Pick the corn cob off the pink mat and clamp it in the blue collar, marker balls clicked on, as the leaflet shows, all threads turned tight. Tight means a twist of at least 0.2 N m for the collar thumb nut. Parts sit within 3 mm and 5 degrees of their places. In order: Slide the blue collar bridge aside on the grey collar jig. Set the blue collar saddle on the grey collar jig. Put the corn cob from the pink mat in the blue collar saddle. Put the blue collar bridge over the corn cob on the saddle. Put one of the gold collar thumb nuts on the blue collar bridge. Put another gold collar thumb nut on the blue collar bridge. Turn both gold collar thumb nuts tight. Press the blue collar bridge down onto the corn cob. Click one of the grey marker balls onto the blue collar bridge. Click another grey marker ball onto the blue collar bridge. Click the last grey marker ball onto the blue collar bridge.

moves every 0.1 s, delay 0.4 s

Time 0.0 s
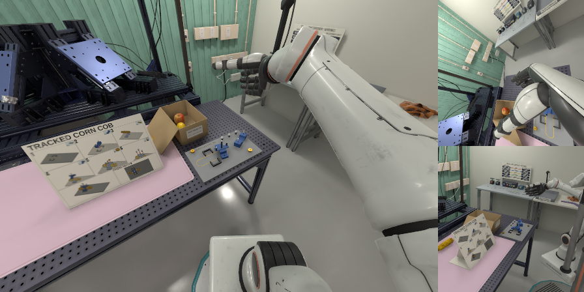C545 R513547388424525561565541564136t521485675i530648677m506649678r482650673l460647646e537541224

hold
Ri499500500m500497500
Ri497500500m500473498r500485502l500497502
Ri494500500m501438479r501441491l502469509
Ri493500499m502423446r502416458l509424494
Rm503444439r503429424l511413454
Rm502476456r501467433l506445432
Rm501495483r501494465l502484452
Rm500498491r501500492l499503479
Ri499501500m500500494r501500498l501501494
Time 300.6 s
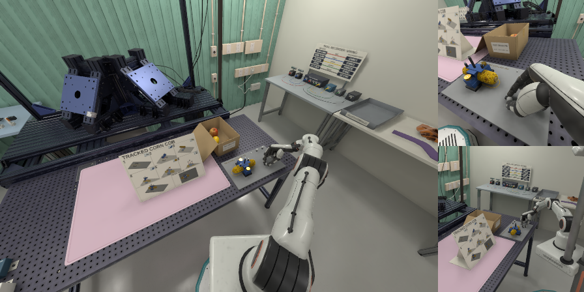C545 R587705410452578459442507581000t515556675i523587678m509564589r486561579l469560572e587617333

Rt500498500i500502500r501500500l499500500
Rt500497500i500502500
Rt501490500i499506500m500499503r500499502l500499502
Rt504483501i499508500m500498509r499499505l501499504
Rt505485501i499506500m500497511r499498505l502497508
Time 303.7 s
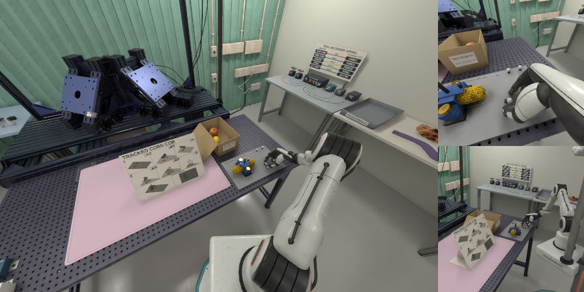C545 R586705410437578497503506600019t521538676i521595678m509562605r486557594l470556584e586582322

hold
hold
hold
hold
R499500499
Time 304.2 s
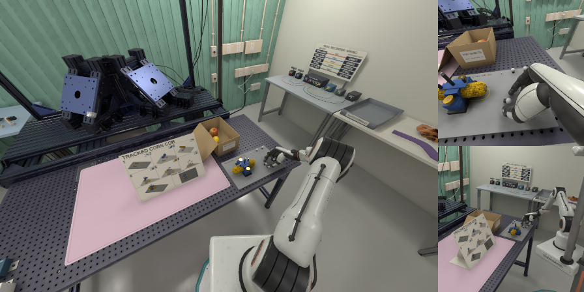C545 R586705411438577487488507599019t521538676i521595678m509562605r486557594l470556584e587589324

hold
R499501499
hold
R499499499
hold
hold
hold
hold
Ri500499501
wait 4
Ri499500499
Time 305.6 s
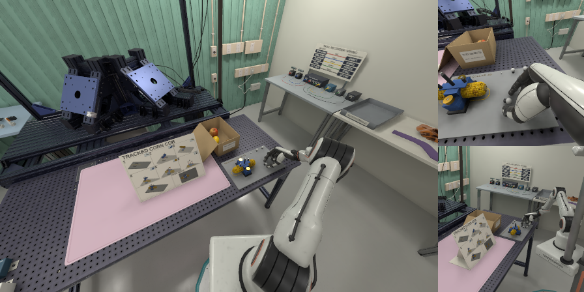C545 R586705411438577487488507599018t521538676i521594678m509562605r486557594l470556584e587589324

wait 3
R500498499
hold
Ri500501500
Rt501503500i500498500
Rt501505500i501496500
Ri500496500
Rt500504500i500496500
Rt500504500i500496500
Rt500504500i501496500
Rt500504500i501496500
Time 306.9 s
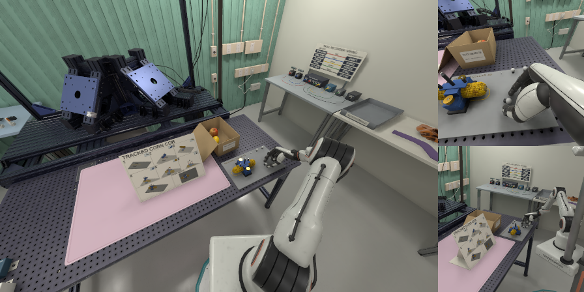C545 R586705411438577487488507599015t521541676i522592678m509562605r486557594l470556584e587588324

Rt499504500i500496500
Rt500504500i500496500
Rt500504500i500496500
Rt500502499i500498499
R499499499t501505498i501495498m500500497r500500497l500500498
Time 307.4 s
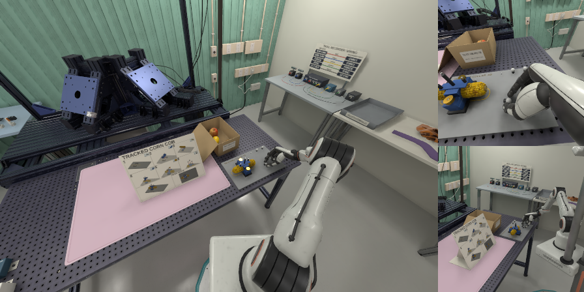C545 R586705411438577487488507599005t522547676i523586678m509562605r486557594l470556584e587588324

Rt500508497i501492497m500499495r500500496l501500496
Rt501508498r500500496
Rm500500495r500500496l501501496
Rm500500495r500500496l501501496
Rr500500496
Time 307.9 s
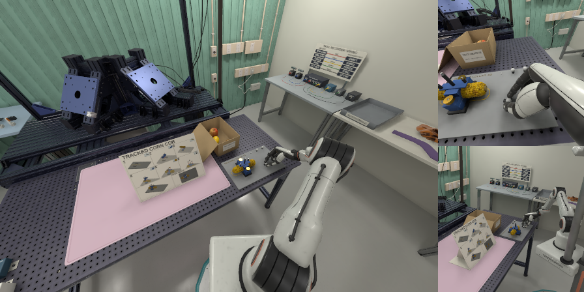C545 R586705411438577487488507599002t521549676i522583678m509562605r486557593l470556584e587588324

R499498499500500499500t501508498m500500496r500501496l500501497
R498497499501499496500m500500496r500501496l500501497
R496496499501497493500
R496495499502496491500m500500496r499501497l500501497
R496494499502495489500
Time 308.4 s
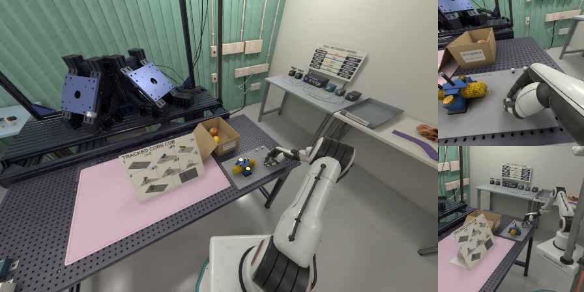C545 R586705411438577487488507599001t521550676i522582678m509562597r486557586l470557578e587588324

R497495499502495488500m500501497r499502498
R496496499503494487500
R496496499504494487500
R496496499504494486500m500501499r500502499l500501499
R495496498504494485500
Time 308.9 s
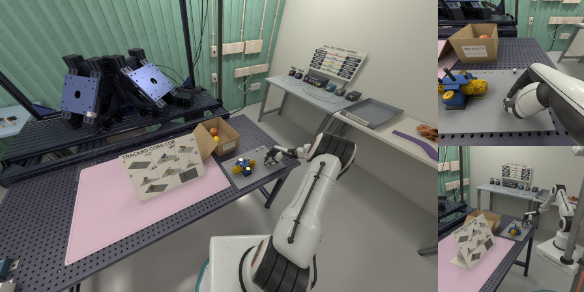C545 R586704410449585486484506598001t521550676i522583678m510562591r486558581l469559573e583582324

R495496498505494485500
R495497499506493486500
R495498498506493485500
R495498498506493485500
R495498497507493485500
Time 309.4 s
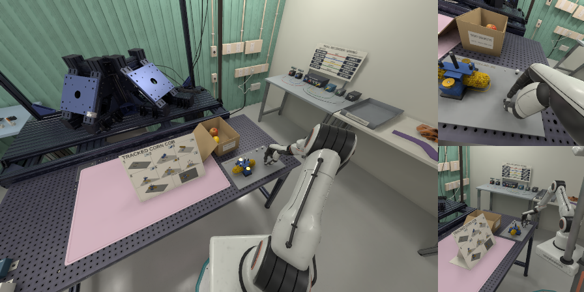C545 R585703410474596488474505596002t521550676i522583678m510564589r486561580l469560572e576572322

R495499497507493485500
R496500497507494486500
R497500497507494487500
R497500496507494488500
R497500497507494489500
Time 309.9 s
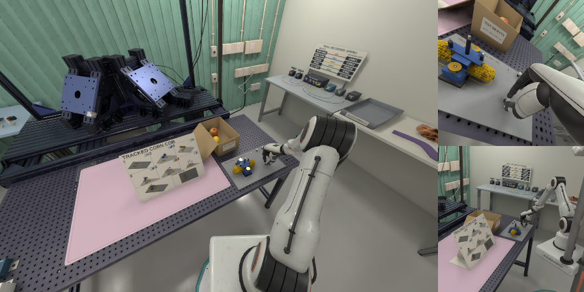C545 R585702410503600499463502593002t521550676i522583678m510564589r486561580l469560572e568563318

R498501497507494489500
R499501497507494490500
R498501497507495490500
R498502497507495489500
R499502497507495490500
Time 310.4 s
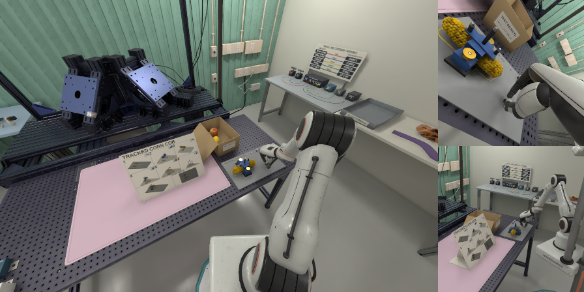C545 R584703410526596513453501588002t521550676i522583678m510564589r486561580l469560572e562559316

R500501497507495491500
R500501497507496492500
R500501497505497494500
hold
hold
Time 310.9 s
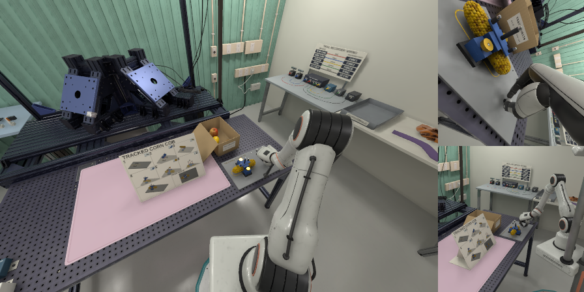C545 R584703410541587528444500583002t521550676i522583678m510564589r486561580l469560572e560558316

hold
hold
R500499499
hold
R501499499
hold
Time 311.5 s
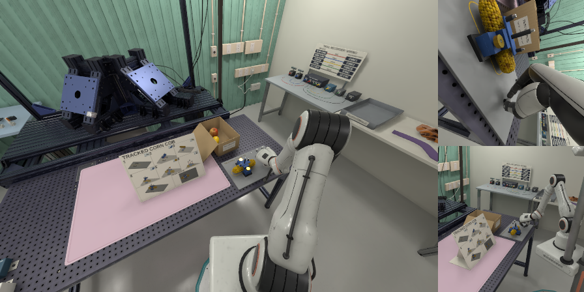C545 R584704409547581536441499580002t521550676i522583678m510564589r486561580l469560572e560558316

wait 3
R500500499
hold
R500501499
hold
R499500499
R499500499
R500501499
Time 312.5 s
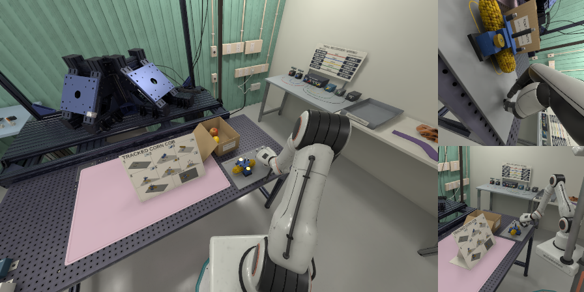C545 R585704409547581536441499580002t521550676i522583678m510564589r486561580l469560572e560558317

hold
R500499499
hold
hold
hold
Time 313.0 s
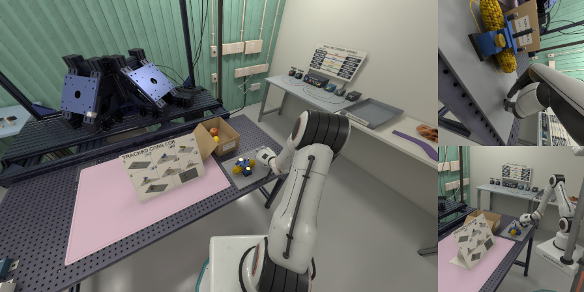C545 R584705409547581536441499580002t521550676i522583678m510564589r486561580l469560572e560559317

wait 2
Rt501505499i501495499
Rt500502500i500498500
Rt500499500i500501500
Rt500499500i500501500
Rt500498500i500502500
Rt500498500i499503500
Rt500493500i499507500m500500503r500499502l500499502
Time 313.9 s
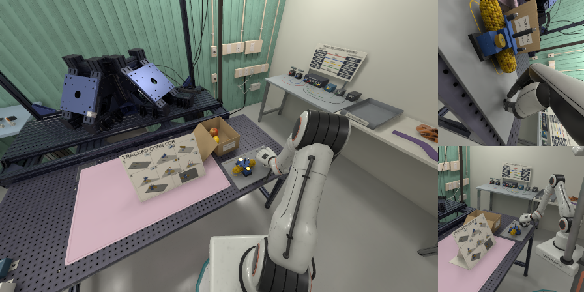C545 R584705409547581536441499580002t521550677i523583678m510564589r486561580l469560572e560559317

Rt500490500i499509500m500498507l501497504
Ri499508500m500496508r500497509l501497508
Rm499500507r500498506l501498504
Ri500502500m499501506l500499503
Rm499501506r500500503l500500502
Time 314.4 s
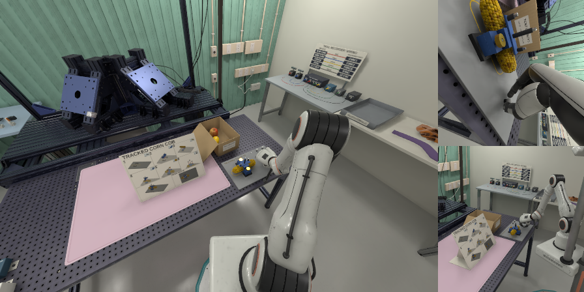C545 R584705409547581536441499580008t521546677i522587678m510564590r486561580l469560573e560559317

Rm500500503
R500499499499498501500m500500503r500500503l501500502
R500498500498495501500m500500503r500500503l501500502
R501498500496491502500r500500503l501500502
R502498500495489503500l500500502
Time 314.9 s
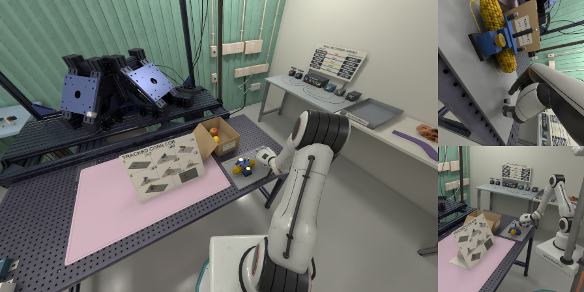C545 R584705409547581536441499580020t521538677i522596678m509562601r486558588l469556579e560559317

R503498500494488503500r500499502l500500502
R503498500494488504500l500499502
R503498500494487504500
R503498500493485504500
R503498501492484505500
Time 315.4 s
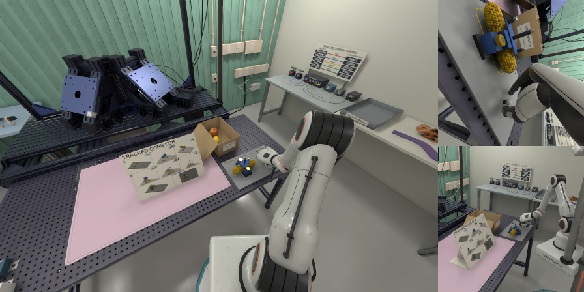C545 R584704410540584537431501573019t521538677i522596678m509562605r486558593l470556583e563559316

R504498501492484505500
R503499500492486504500
R502499500494490503500
R501499500496493502500
hold
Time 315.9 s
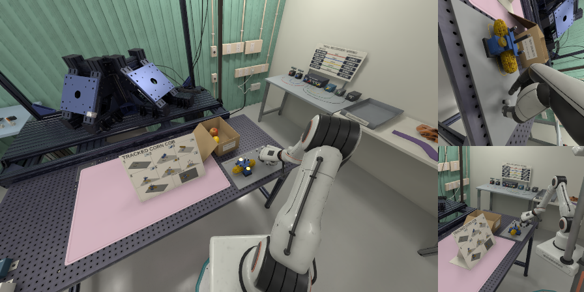C545 R585704411525590535414504552020t521538677i522596678m509562605r486557594l469555585e569563317

R500499499
hold
hold
R501500499
R503500499
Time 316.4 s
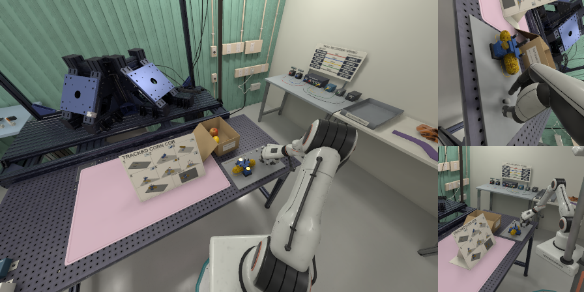C545 R586704411515594530407504536020t521538677i522596678m509562605r486557594l469555585e572568320

hold
hold
hold
Rt501505500i500495500
hold
Rt501505500i500495500
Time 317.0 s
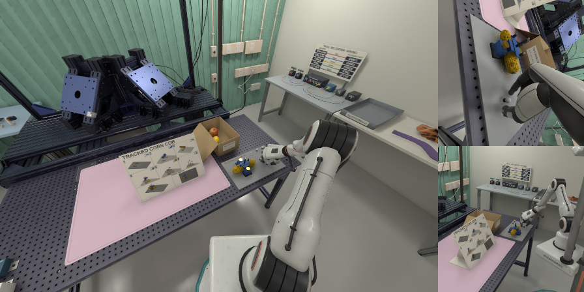C545 R587704411515594530407504536020t521538677i522596678m509562605r486557594l469555585e573569320

Rt500504500i500495500
Rt500504500i500495500
Rt499504500i500494500
Rt500504500i501494500
Rt500504500i501494500
Rt500501500i500498500
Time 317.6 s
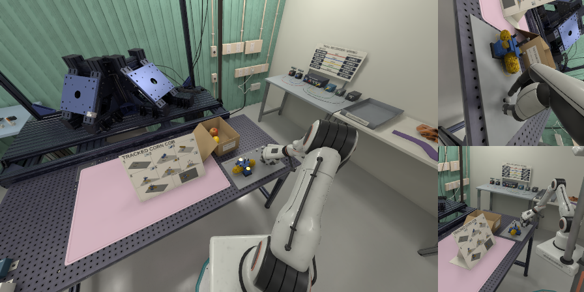C545 R587704411515594530407504536011t522543677i522590678m509562605r486557594l469555585e573569320

R500500499t500504498i500496498m500500499r500501499l501500499
Rt501508497i501492497m500500496r500500496l501501496
Rt501509497i501491497m500500495
Ri501492498m500500495r500500496l501501496
Rm500500496r500500496l501501496
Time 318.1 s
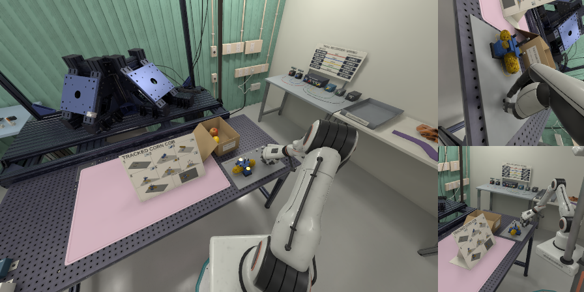C545 R587704411515594530407504536004t521547677i523584679m509562605r486557594l469555585e573568320

Rm500500496r500500496
Rm500500496r500501496l500501497
Rm500500496r499501496l500501497
Rt501515496i502487495m500500496r499501496l500501497
Rt503523493i504479492m500500496r499501497l500501497
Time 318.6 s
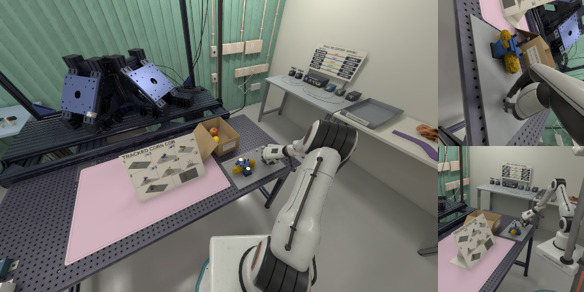C545 R587704411515594530407504536003t521548676i522583678m509562599r486557589l470557580e573569320

Rt503524492i504477491m500500496r500501497
Rt503525491m500501497r500502498l500501498
Rm500501497r500502498
hold
Rt503524492i504477491r499502498
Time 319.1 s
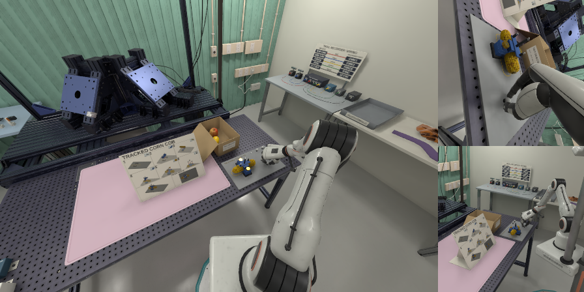C545 R587704411515594530407504536003t521548676i523582678m509563593r486558583l469558575e573569320

R499498499
R499497499
R499493499
R497488498
R494481497
R491475497
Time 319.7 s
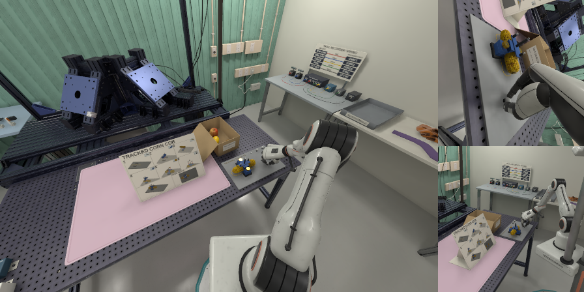C545 R587704410515594530407504536003t521549676i523582678m509564589r485561579l469559573e573568320

R488468496
R484463495
R482460494
R479459493
R476463492
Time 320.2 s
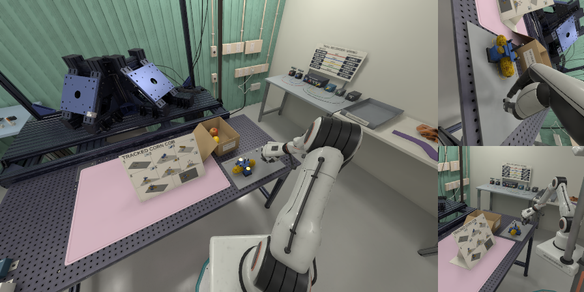C545 R585696410515594530407504536003t521549676i523582678m509564589r485561579l469559572e570563317

R473468491
R469476490
R466483489
R463491489
R462499488
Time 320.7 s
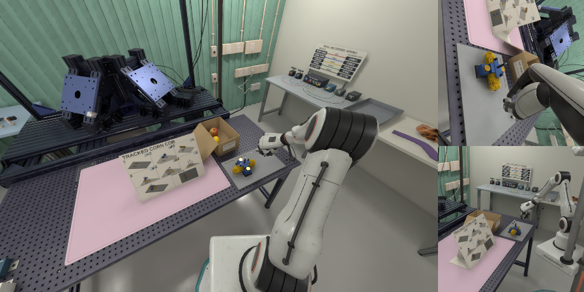C545 R574676407516594530407504536003t521549676i523582678m509564589r485561579l469559572e560550306

R462506488
R463511488500501501500
R468514489
R473517491
R478517493
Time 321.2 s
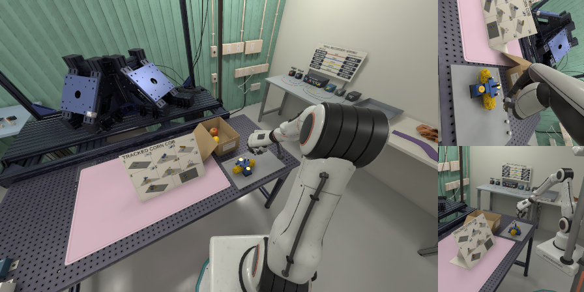C545 R555668402516594530407504536002t521549676i523582678m509564589r485561579l469559572e551543297

R484515494
R491510496
R496506498
R499503498
hold
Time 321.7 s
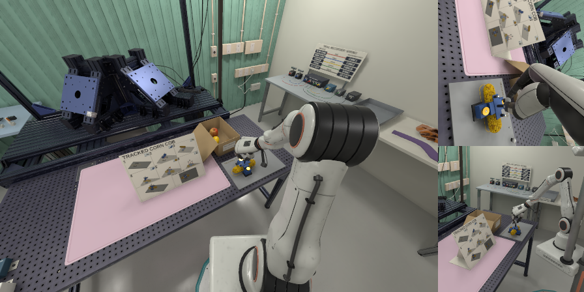C545 R539677397516594529407504537002t521549676i523582678m509564589r485561579l469559572e546542297

hold
hold
hold
R501501499
R501502499
